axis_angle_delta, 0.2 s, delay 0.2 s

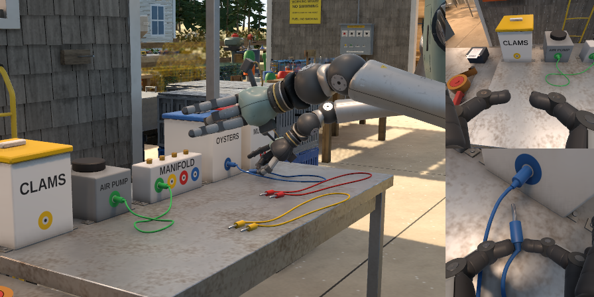R 625 -451 827, 72 8 -69, 28 -94 18, 9, tips 0 -17 129, 23 92 137, 0 10 131, -23 93 137. L 575 386 1101, 90 -20 -39, -27 -95 -14, 22, tips 0 21 129, 23 -99 132, 0 -19 131, -23 -100 131. Base. Camera 261 1672 1286, 22 -96 -17, -98 -22 0

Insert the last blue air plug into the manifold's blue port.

right position: -3.0 0.6 1.0; rotation: 0.05 0.07 -1.00 14.4; gripper: 0.0; thumb: 0.0 0.9 -0.5; index: 0.0 -1.1 0.7; middle: 0.0 -1.3 -0.8; ring: 0.0 -0.4 0.3
left position: 0.0 0.0 0.0; thumb: 0.0 0.0 0.0; index: 0.0 -0.4 -0.4; middle: 0.0 -0.1 0.0; ring: 0.0 -0.3 -0.3
base: 0.0 0.0 0.0
